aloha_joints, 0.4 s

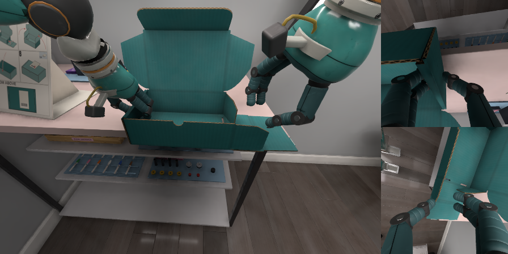R joints 48 45 -34 126 53 -100 48, 422 -135 910, 31 16 -94, 90 28 34, 34, tips 0 -26 146, 12 25 146, -12 25 147. L joints 75 54 -79 107 54 -65 -25, 514 140 840, 41 -8 -91, 23 97 2, 3, tips 0 3 144, 12 -20 143, -12 -16 146. Torso joints 480. Base. Head 0 38. Camera 194 0 1047, 79 0 -62, 0 -100 0
[1.311, 0.935, -1.384, 1.859, 0.936, -1.127, -0.442, 0.03, 0.000, 0.003, 0.144, 0.012, -0.020, 0.143, -0.012, -0.016, 0.146, 0.831, 0.778, -0.602, 2.192, 0.931, -1.747, 0.846, 0.27, 0.000, -0.026, 0.146, 0.012, 0.025, 0.146, -0.012, 0.025, 0.147, 0.480, 0.000, 0.000, 0.000, 0.000, 0.664]

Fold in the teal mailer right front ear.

[1.322, 0.944, -1.378, 1.871, 0.952, -1.137, -0.445, 0.02, 0.000, 0.004, 0.144, 0.012, -0.021, 0.143, -0.012, -0.017, 0.146, 0.831, 0.778, -0.602, 2.191, 0.931, -1.746, 0.846, 0.27, 0.000, -0.027, 0.146, 0.012, 0.025, 0.147, -0.012, 0.025, 0.147, 0.480, 0.000, 0.000, 0.000, 0.000, 0.664]
